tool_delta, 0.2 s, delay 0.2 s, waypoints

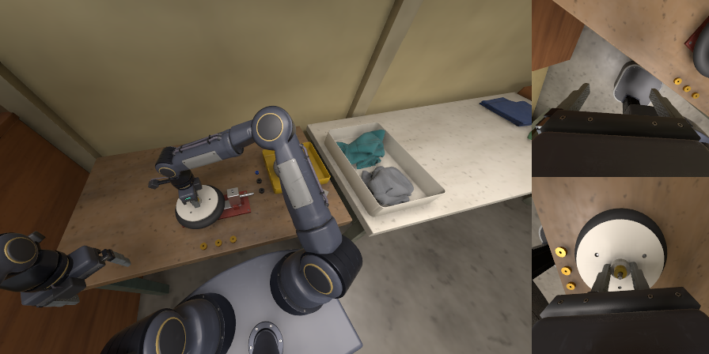R -270 608 337, 0 100 0, -34 0 94, 36. L -418 516 57, 0 100 0, 73 0 68, 110. Base. Camera 1508, 0 80 59, 100 0 0

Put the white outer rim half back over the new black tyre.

R500501514500500500465 L500500500 B500500500
